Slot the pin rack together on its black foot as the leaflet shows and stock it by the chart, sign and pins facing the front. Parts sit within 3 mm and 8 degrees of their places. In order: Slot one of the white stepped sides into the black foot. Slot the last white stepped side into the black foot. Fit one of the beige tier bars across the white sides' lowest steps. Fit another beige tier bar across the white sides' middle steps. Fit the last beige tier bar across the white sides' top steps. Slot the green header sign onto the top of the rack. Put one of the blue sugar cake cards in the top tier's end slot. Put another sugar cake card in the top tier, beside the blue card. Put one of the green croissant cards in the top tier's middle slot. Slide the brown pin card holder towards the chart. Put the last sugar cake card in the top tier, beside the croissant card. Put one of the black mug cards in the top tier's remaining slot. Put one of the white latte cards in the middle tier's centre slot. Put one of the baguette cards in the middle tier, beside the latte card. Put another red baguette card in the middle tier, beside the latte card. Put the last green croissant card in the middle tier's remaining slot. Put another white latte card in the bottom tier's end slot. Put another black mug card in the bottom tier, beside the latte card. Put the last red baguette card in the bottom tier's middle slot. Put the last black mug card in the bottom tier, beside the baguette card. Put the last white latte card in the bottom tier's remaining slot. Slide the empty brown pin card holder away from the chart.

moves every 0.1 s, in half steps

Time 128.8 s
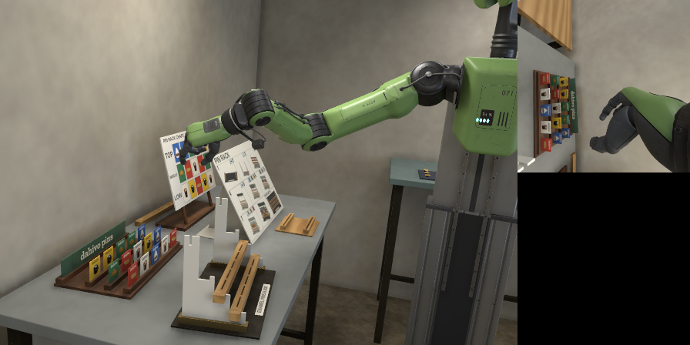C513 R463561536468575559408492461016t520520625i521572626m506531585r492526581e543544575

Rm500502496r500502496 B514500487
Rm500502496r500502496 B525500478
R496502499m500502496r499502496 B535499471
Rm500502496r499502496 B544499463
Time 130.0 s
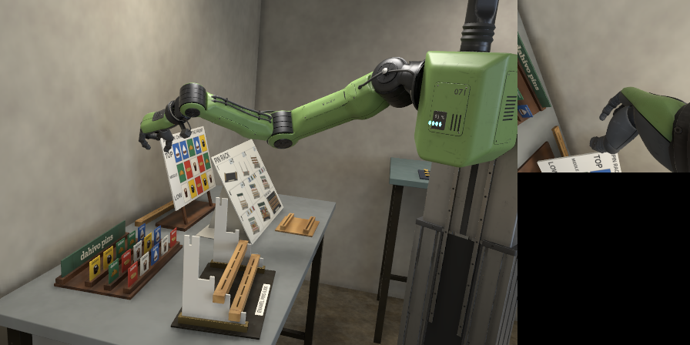C513 R431561576497574567400492505018t520520625i521572626m506534576r491533567e520544577

B555497443
B548498450
B540498459
B531499468
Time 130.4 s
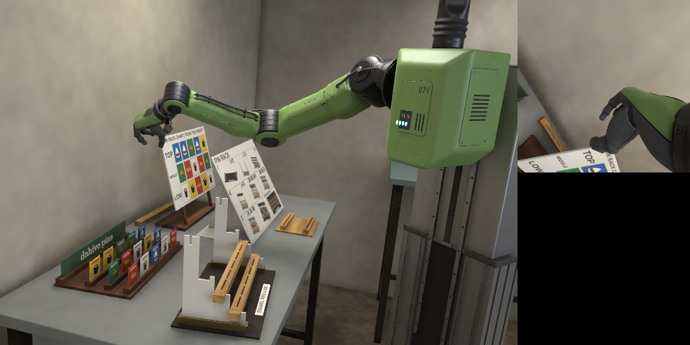C513 R425561593508574567402492520018t520520625i521572626m506534576r491533567e513544580

B521499479
R504498499 B511500490
hold
R504496499
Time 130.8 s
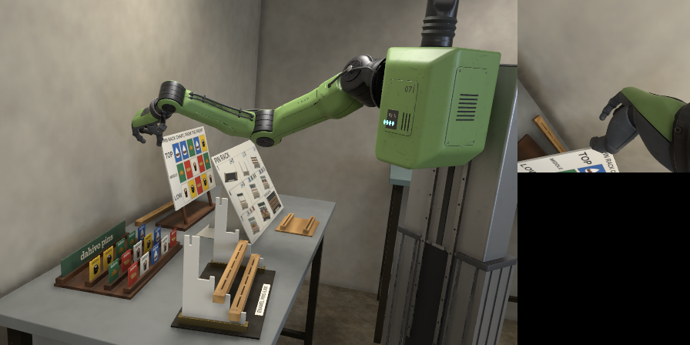C513 R423561596510574566403492524018t520520625i521572626m506534576r491533567e510544580

hold
hold
hold
hold
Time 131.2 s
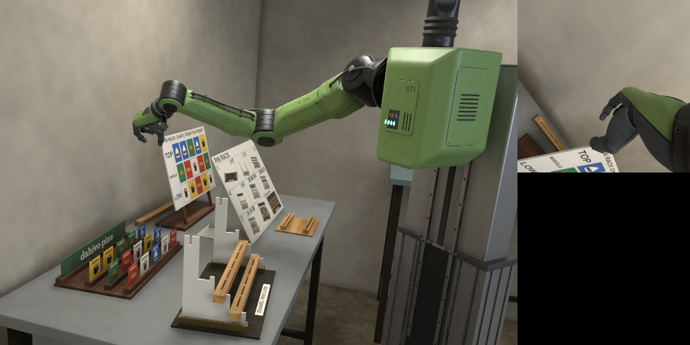C513 R423561597510574566403492524018t520520625i521572626m506534576r491533567e510544580

hold
hold
hold
hold
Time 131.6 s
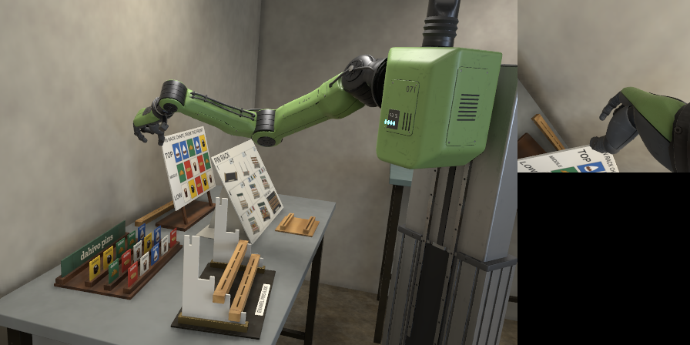C513 R424561597510574566403492524018t520520625i521572626m506534576r491533567e511544580

R500504500
R500512500e500512500
R502524499e500528500
R499536498e500540500
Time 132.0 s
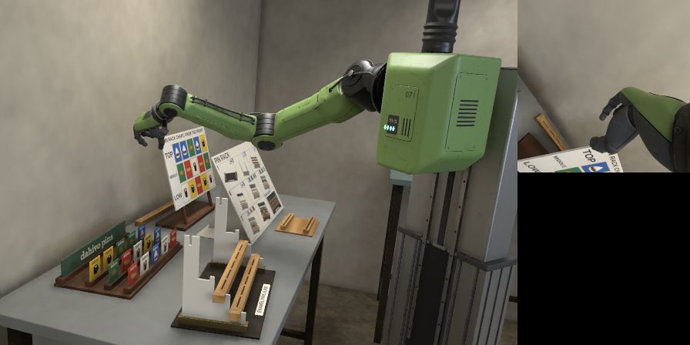C513 R424565597510574566403492524018t520520625i521572626m506534576r491533567e511547581

R497546499e500544500
R500556500e503548501
R502554499e503546501
R502544499e500544500
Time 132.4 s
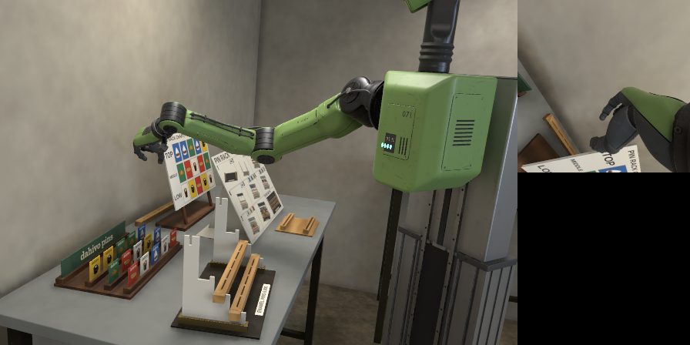C513 R424576597510575566403492524018t520520625i521572626m506534576r491533567e511557580

R500540500e500542500
R499540498e500542500
R499544498e500542500
R500544500e500542500
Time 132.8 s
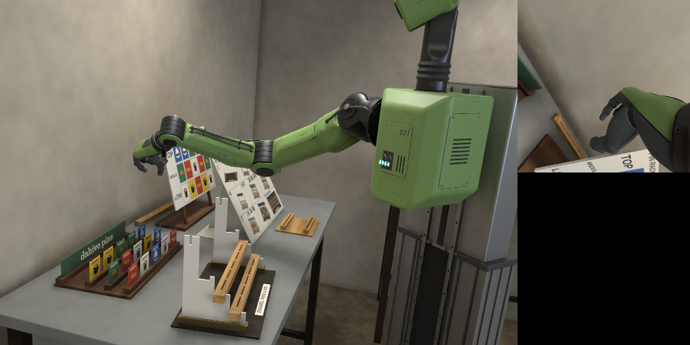C513 R424586597510575566403492524018t520520625i521572626m506534576r491533567e511567580

R500540500e500542500
R500542500e500542500
R500542500e500542500
R500542500e500542500
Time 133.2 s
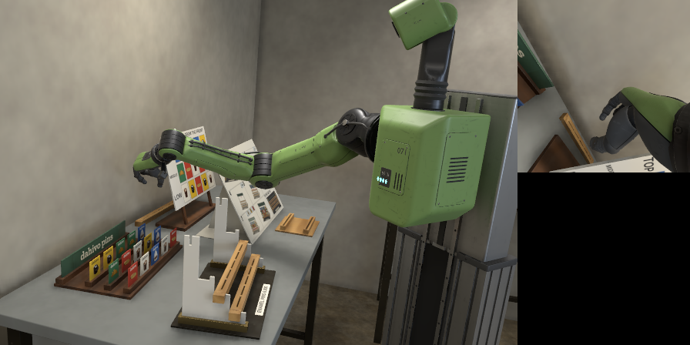C513 R424595597510574566403492524018t520520625i521572626m506534576r491533567e511576580

R499538498e500542500
R499532498e497540499
R500520500e497528499
R500508500
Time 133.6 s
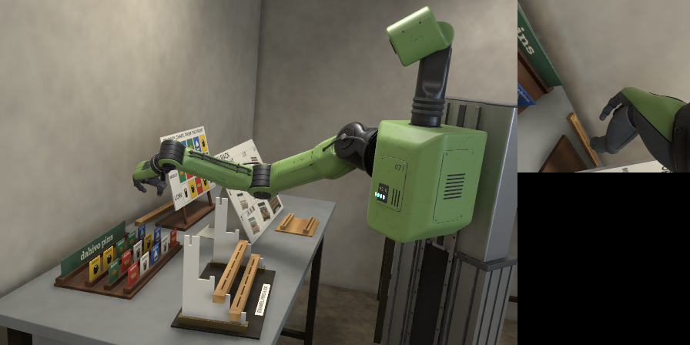C513 R423601597510574566403492524018t520520625i521572626m506534576r491533567e510584580

hold
hold
hold
hold
R484518510496500501500
